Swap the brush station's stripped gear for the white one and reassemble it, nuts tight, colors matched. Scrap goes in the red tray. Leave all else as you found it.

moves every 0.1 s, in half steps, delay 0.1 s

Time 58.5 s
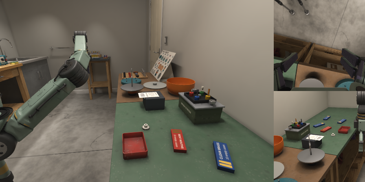C521 R413557476500600500465500594120e431535397

hold
R500496500
R500488500e500488500
R500476500e500474500
R500464500e500464500
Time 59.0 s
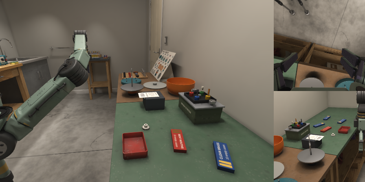C521 R413555476500600500465500594120e430535397

R500454500e498458502
R500448500e496454501
R500454500e498456502
R500458500e500458500
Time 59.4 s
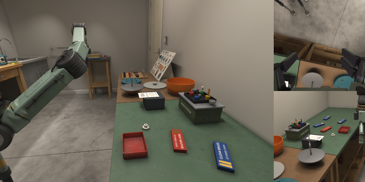C521 R413546476500600500465500594120e430526397

R500458500e500458500
R500458500e500458500
R500458500e500458500
R500460500e502458500
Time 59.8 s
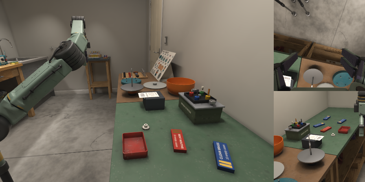C521 R413536476500600500465500594120e430517397

R500458500e500458500
R500460500e500460500
R500462500e500462500
R500462500e502462500
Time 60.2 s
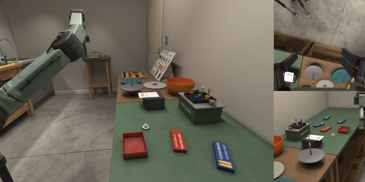C521 R413527476500600500465500594120e430508397

R500460500e500460500
R500462500e500460500
R500460500e500458500
R500464500e502460498
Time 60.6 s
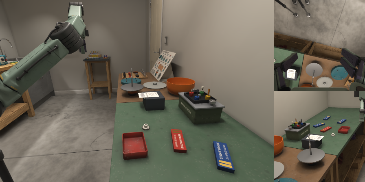C521 R413519476500600500465500594120e430499397

R500472500e506464497
R500488500e506480499
hold
hold
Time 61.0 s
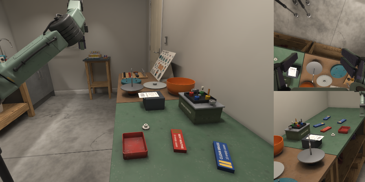C521 R413514476500600500465500594120e431492397

hold
hold
hold
B503502499
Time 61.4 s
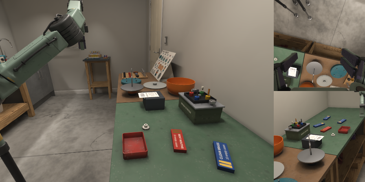C521 R413514476500600500465500594120e431492397

B510506495
B520511490
B530517485
B539522481
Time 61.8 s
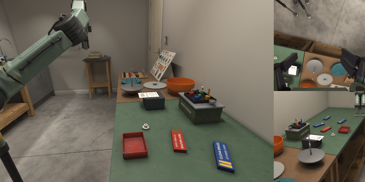C521 R420514479500600500467500594120e435492399

B547526477
B552528474
B557531472
B558532471
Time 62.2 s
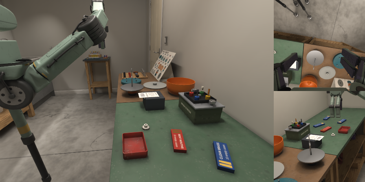C521 R442514488500600500473500596120e453492407

B558532471
B558531471
B554529473
B549527476
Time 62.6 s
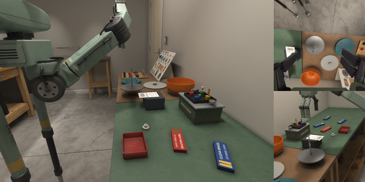C521 R478514499500600500482500598120e478492417

B542524479
B535520483
B527515487
B517509492
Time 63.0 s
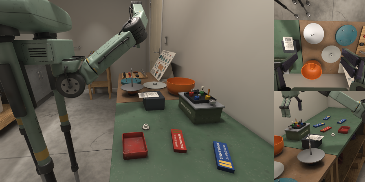C521 R499514504500600500487500599120e497492422

hold
hold
hold
hold
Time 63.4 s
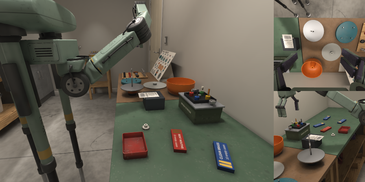C521 R504514505500600500489500599120e502492423

hold
hold
hold
R514506482500504500460
R530516461500510500460
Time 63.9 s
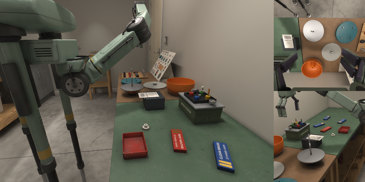C521 R504514505500600500489500599120e502492423

R546522441500516500460
R556526427500520500500
R562530421500522502500
R565532416500522502460
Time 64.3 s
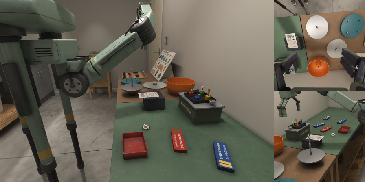C521 R513518493500600500499500600119e507494411

R564530419500522500460
R564530419498522500460
R562530421498522500460
R564532419498522500460
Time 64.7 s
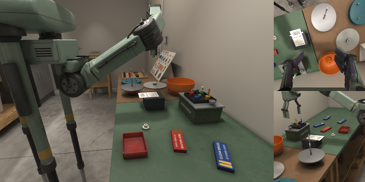C521 R527525476500600501516499599087e511498394

R562530419500520500460
R562530421500520500465
R564530419498522500500
R564530419498522500500
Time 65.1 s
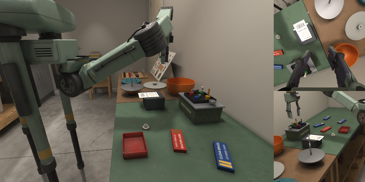C521 R539531461500600501529499596055e512503379

R564530419500522500500
R564530421500522498500e491512453
R564530419500522498500
R562530419498522498500
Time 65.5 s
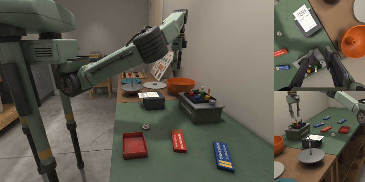C521 R554538442500600500546500589034e510506368

R558530423500520500500
R551526436500518500500
R535526454500512500500
R519524474498506498500
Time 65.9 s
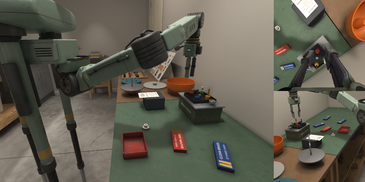C521 R565544427500600501558500582034e509510361

R509516489
hold
R500502502500500500500
hold
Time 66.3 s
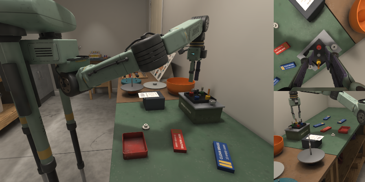C521 R569548422500600500561500579034e509512359

hold
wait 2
R503508494500500500497
R505520489
R505536491
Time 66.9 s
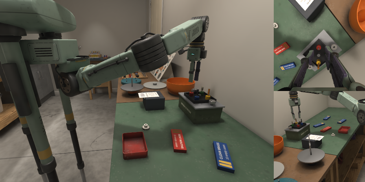C521 R569548422500600500561500579034e509512359

R502548496
R500556500
R500554500
R500542500
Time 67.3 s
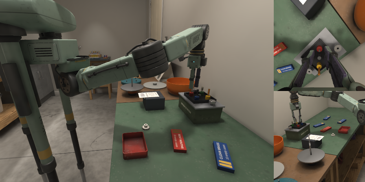C521 R570558421500600500561500579031e510517356

R500532500
R500516500
hold
hold
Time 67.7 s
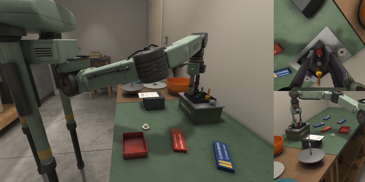C521 R570565421500600500561500579031e510520355

R500500500500500500469
hold
hold
hold
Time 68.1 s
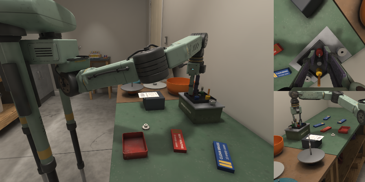C521 R570565421500600500561500579022e510520355

hold
hold
hold
hold
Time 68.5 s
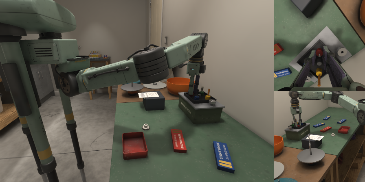C521 R570565421500600500562500579020e510520355

hold
hold
R500480500
R496460498
R473448491
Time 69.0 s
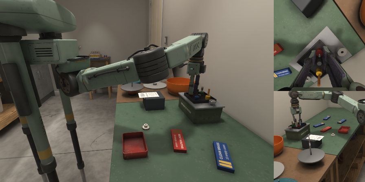C521 R570565421499600500561501579020e510520355

R443454480
R422486468
R408508464
R403528462
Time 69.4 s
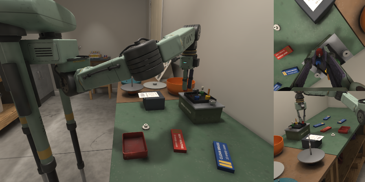C521 R560557417501600500561499579020e505516348

R406544464
R412562465
R418570467
R427578472
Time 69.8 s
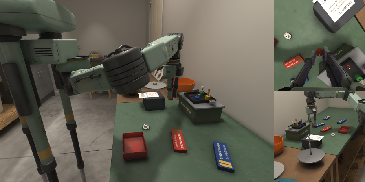C521 R540566409501600500561500579020e494519333

R433584475
R456582485
R481570492
R496552498
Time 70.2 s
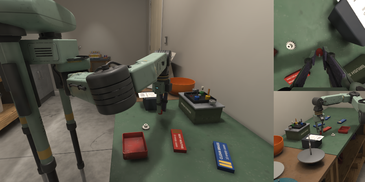C521 R527582404500600500561500579020e486528324

R500532500500500500511
R500514500
hold
hold
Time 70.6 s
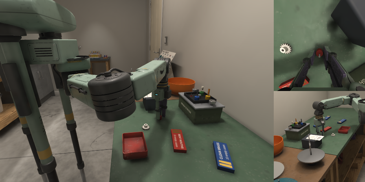C521 R527590403500600500561500579030e486531323

hold
hold
R500474500
R500446500
R502416500
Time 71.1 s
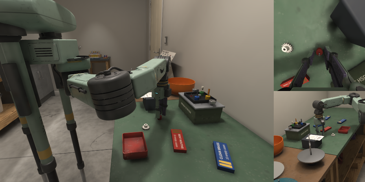C521 R527587404500600500561500579031e486531323

R508400499
R528398501
R551408505
R573420506
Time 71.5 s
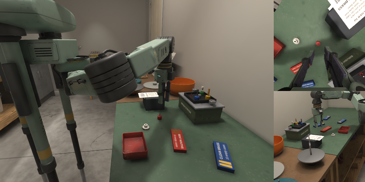C521 R531566404500600500561500579031e486521325

R585428507
R589432506500502500500
R591436506
R595444506
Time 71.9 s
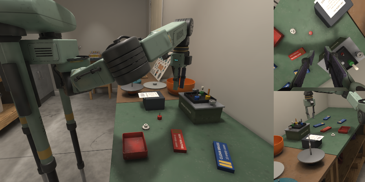C521 R548551405499600500562500578031e494514335

R597460505
R591498506
R575532506
R547546503
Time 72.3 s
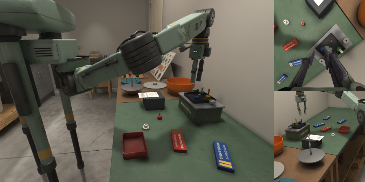C521 R566544406499600500562500578031e503511348

R520544500
R504528500
R500514500
hold
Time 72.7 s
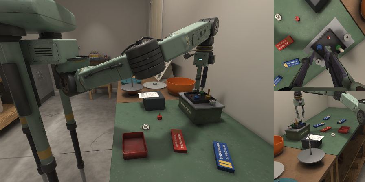C521 R572553407500600500562500578031e506515350

hold
hold
R500516500
R500532500
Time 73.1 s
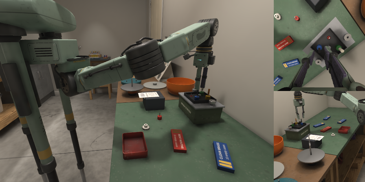C521 R572553407500600500562500578031e506515350

R500546500
R500546500
R500540500
R500528500
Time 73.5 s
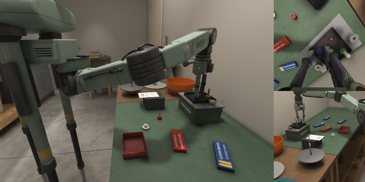C521 R572562407500600500562500578031e506519348

R500516500
hold
R500500500
R500498500500500500469
hold
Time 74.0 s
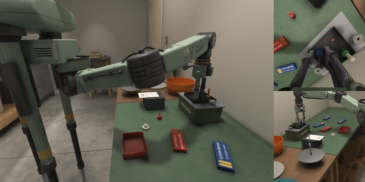C521 R572565407500600500562500578031e506521347

R500500500
hold
hold
hold
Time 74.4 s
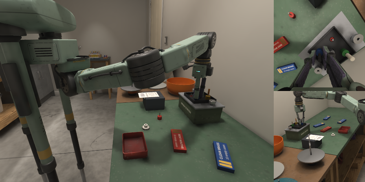C521 R572565407500600500562500578020e506521347

hold
hold
hold
hold
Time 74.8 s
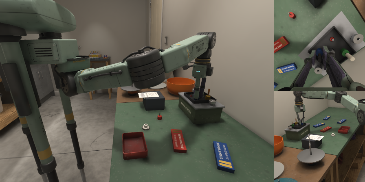C521 R572565407500600500562500578019e506521347

R500480500
R496460498
R473442491
R443444478
R420478466
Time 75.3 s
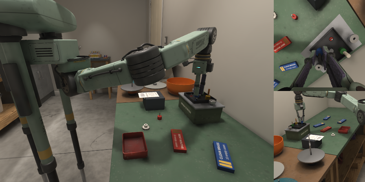C521 R570559406500600500562500578019e505518347

R407506460
R401530459
R401548461
R410564464
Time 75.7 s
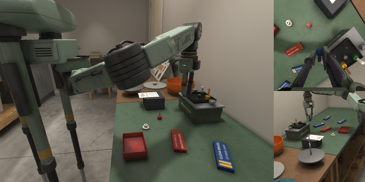C521 R551558398501600500562499578019e492518332

R416572465
R422580470
R433584473e445540458
R458582484
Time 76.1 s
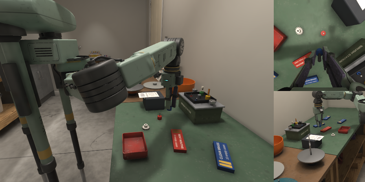C521 R533573391501600500562500578019e479526320

R481576494
R496556498
R500532500500500500511
R500514500
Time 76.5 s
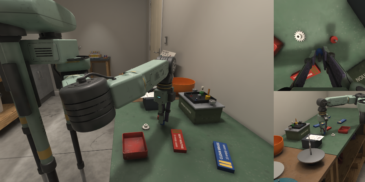C521 R528588389500600500562500578019e475533316

R500504500
hold
hold
hold
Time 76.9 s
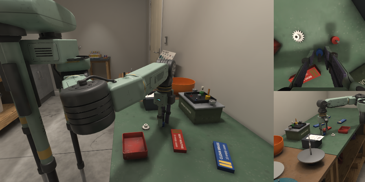C521 R527590388500600500562500578031e474534316

R500474500
R502444500
R504414500
R510400503
